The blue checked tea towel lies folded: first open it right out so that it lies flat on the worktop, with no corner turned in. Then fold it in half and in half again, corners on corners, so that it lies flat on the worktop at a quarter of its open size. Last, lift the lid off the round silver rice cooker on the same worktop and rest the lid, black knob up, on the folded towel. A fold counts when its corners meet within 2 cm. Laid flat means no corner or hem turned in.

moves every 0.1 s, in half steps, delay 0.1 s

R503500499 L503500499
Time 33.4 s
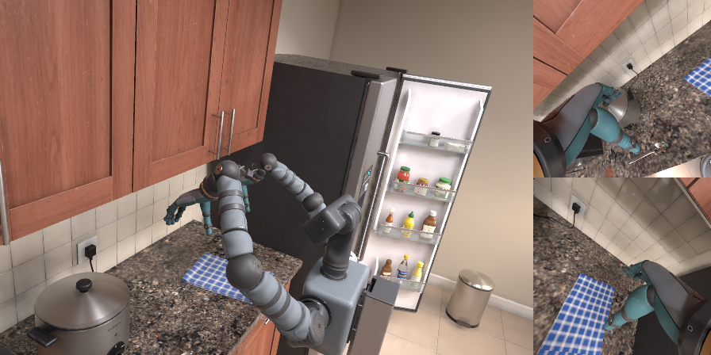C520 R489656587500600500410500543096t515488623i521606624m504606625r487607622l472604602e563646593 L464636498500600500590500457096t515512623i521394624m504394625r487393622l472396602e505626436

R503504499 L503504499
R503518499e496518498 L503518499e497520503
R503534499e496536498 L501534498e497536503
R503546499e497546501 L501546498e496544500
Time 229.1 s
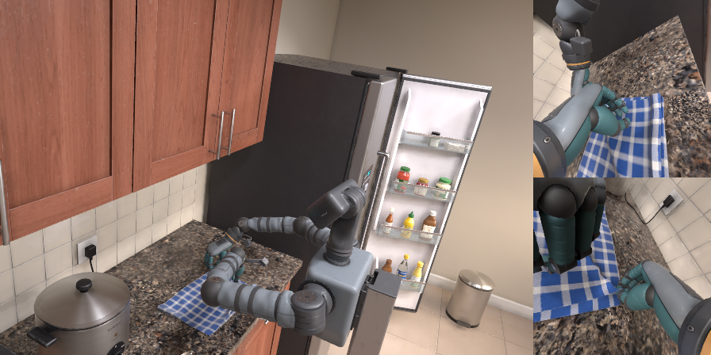C520 R475739601495600497411494455000t516548621i521555625m504553624r487550622l473552609e559675597 L500732575500600508505508400008t515464624i521441625m504442625r487440622l472439609e488676482

L506532511494502500500
L503524503
L501518498
L503514497
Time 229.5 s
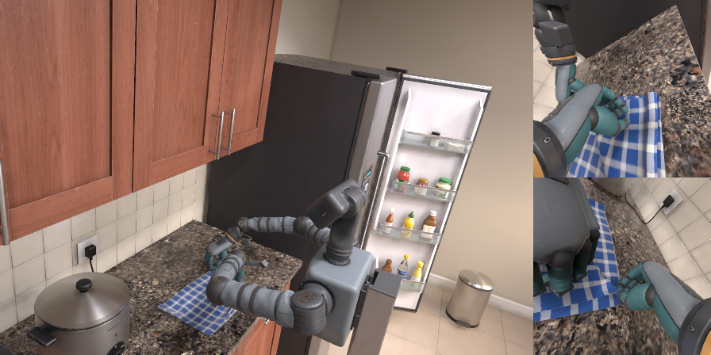C520 R475739601495600497411494455000t516548621i521555625m504553624r487550622l473552609e559675597 L501738577500600505504504400008t515464624i521441625m504442625r487440622l472439609e490678485

L508508497
L512504496
L517502496
L519502495t501501500
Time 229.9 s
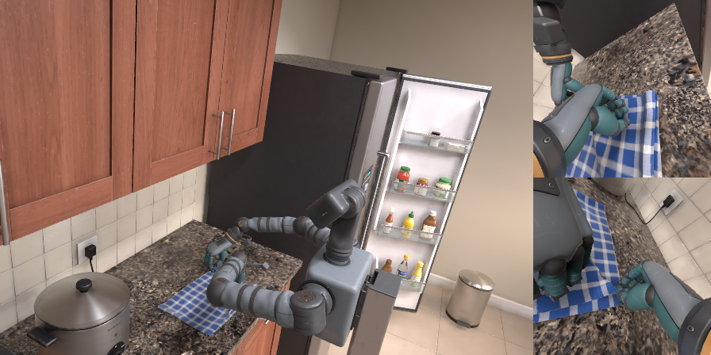C520 R475739601495600497411494455000t516548621i521555625m504553624r487550622l473552609e559675597 L503739577500600505504505400008t514464624i521441625m504442625r487440622l472439609e491680485

L519502495
L519500495
L519500495t502501501i500500501
L519502495
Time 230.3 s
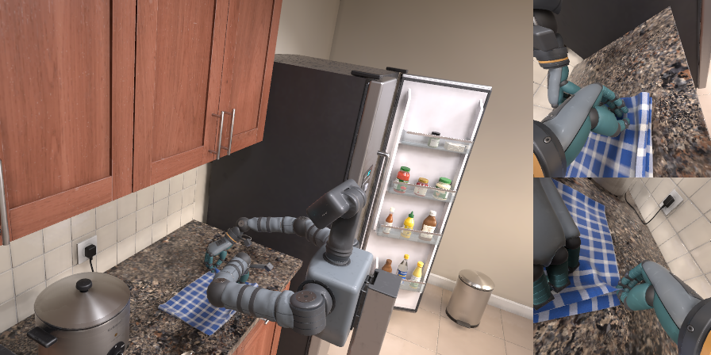C520 R475739601495600497411494455000t516548621i521555625m504553624r487550622l473552609e559675597 L506739576500600505504505400008t514465624i521441625m504442625r487440622l472439609e491680485

L520502493
L520502493t502501500
L523502492i501500500e502496505
L526502489t502502500
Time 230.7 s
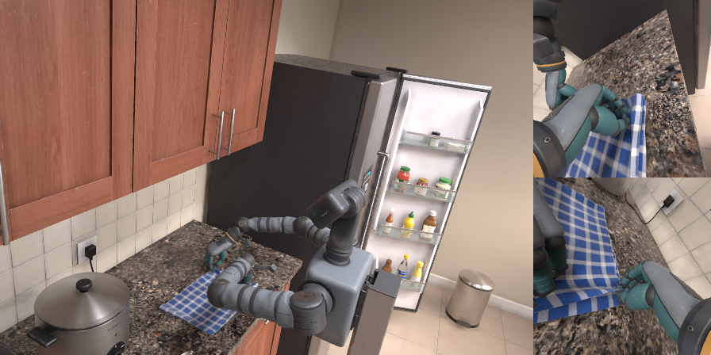C520 R475739601495600497411494455000t516548621i521555625m504553624r487550622l473552609e559675597 L509739576500600505504505400007t514464624i521442626m504442625r487440622l472439609e491681485

L524502488
L524502488
L522502488
L524502488i500500499
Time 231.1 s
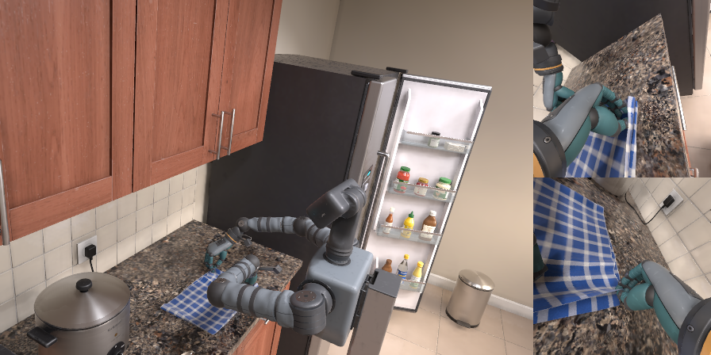C520 R476739601495600497411494455000t516548621i521555625m504553624r487550622l473552609e559675597 L514739574499600505504505400008t515464624i521441626m504442625r487440622l472439609e491681485

L527504487498500499500
L520502489
Lt502502501
Lt501501501i500499500r500502500l500501500
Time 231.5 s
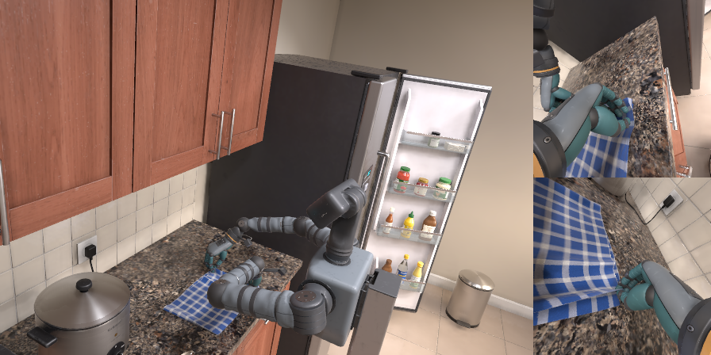C520 R476739601495600497411494455000t516548621i522555625m504553624r487550622l473552609e559675597 L517739573499600505504505400008t515465624i521441625m504441625r487440622l472439609e491681485

Lt500496499i500502500m500501500r500506500l500505500
R503504497 Lt501491497i500504499m500503499
Lt501493498
L503500497t500497499i500503499
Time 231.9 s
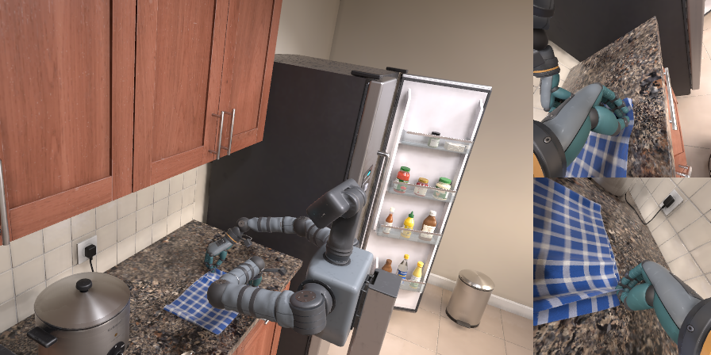C520 R476739601495600497411494455000t516548621i521555625m504553624r487550622l473552609e559675597 L518739572500600504504504400000t516458622i521443624m504444624r487446622l472444609e491681485

L503496497t500502500i499500500m500500501
L502494496t500503501r500501500l500501500
L500490496t500504501i500499500m500499500
L497482497i501499501m500499500
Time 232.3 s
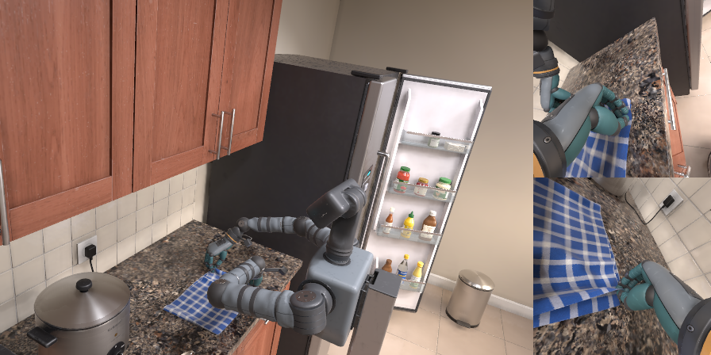C520 R476739601495600497411494455000t516548621i521555625m504553624r487550622l473552609e559675597 L518738572500600504504504400001t516460623i520444624m504444625r487447622l472445609e491681485

L498476495t500502501
L499472493t500502501
L500478496
Lt500503501i500499500m500499500r500494500l500494500
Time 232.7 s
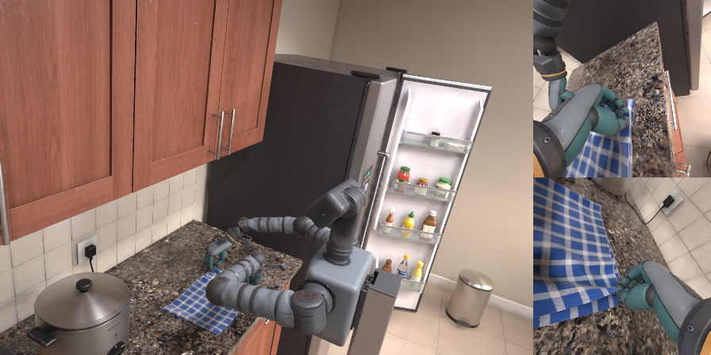C520 R475739601495600497411494455000t516548621i521555625m504553624r487550622l473552609e559675597 L517733572500600504504504400005t515463624i521442625m504443625r487447622l472445609e490679484

L502498496
Lm500499500
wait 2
L501500498
L498500499
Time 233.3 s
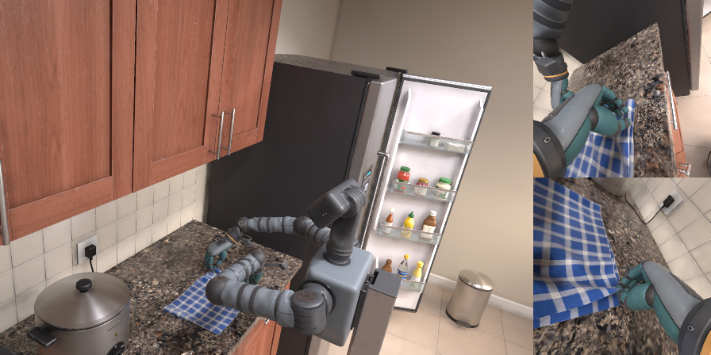C520 R475739601495600497411494455000t516548621i521555625m504553624r487550622l473552609e559675597 L517733572500600504504504400008t515465625i521442625m504442625r487441622l472439609e490678484

hold
hold
hold
R505502498t503523487i498482492m500494497r500501500l499502500 L475488477
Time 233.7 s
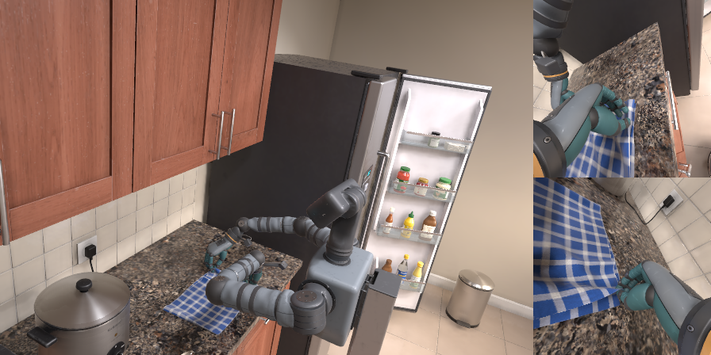C520 R475739601495600497411494455000t516548621i521555625m504553624r487550622l473552609e559675597 L517733572500600504504504400008t515465625i521441625m504442625r487441622l472439609e490678484

R507502499t501505497i499494497m500503500r500509500l499507501 L448478454
R507500499t500484503i501509500m500513501r500517501l499515501 L436474445e470474438
R508498501t500475504i502513500m500515501r500519501l500517500 L437474448e475474440
R509496499t500474503i501515500m500515501r500511499 L439476449e481478442
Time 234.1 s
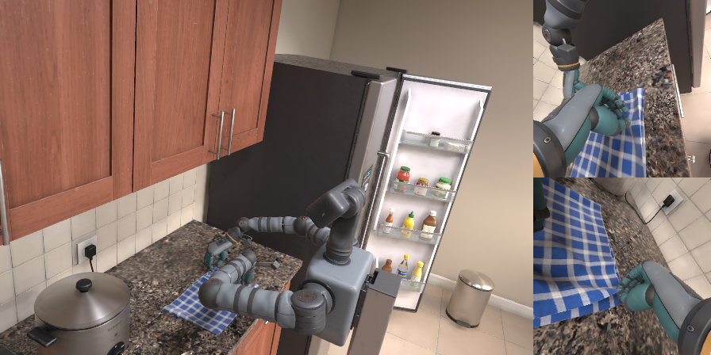C520 R476739601495600497411494455000t515546621i520558625m504557624r487558622l472559610e560675597 L508729565500600505504505400008t515465625i521441625m504442625r487441622l472439609e485675475

R509492499t499485502i501512501m500507501r500505499l501507499 L440478447e484480439
R506484500t500492500i500505500 L438484446
R506476500t500499500i500499500m500499500 L436492445
R507474499t500502500m500499500 L435498447
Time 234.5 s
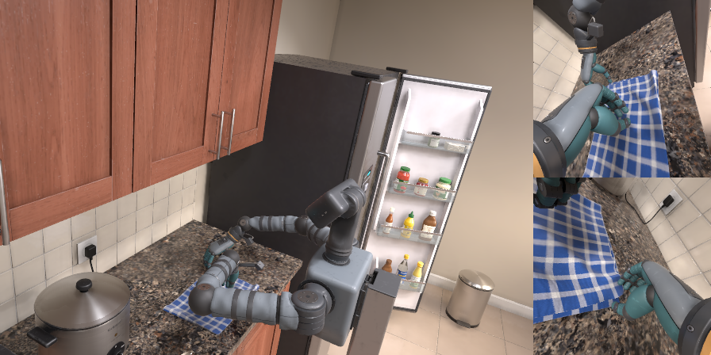C520 R477737602495600498411495455036t515521624i521573625m504571625r487570622l473572609e562674598 L492725552500600505504505400008t515465625i521441625m504442625r487441622l472439609e481670458

R507474499502502501500 L435498447
R508480497500510500500i500499500e508482506 L436498445
R510486496500520500500t500501500 L436498445
R513490495501526498500 L436498445
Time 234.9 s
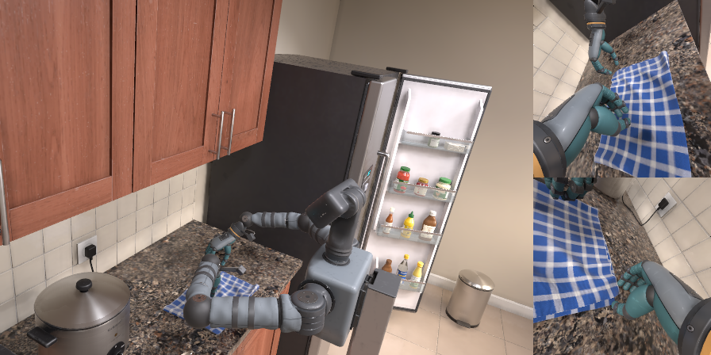C520 R479733602495600498408495460032t515523624i521570625m504570625r487570622l473573609e566669601 L477724541500600505504505400008t515465625i521441625m504442625r487441622l472439609e481670447

R513494495501530498500 L441498449
R511496494501532498500 L464498468
R511496494501532498500
R510498496500534500500
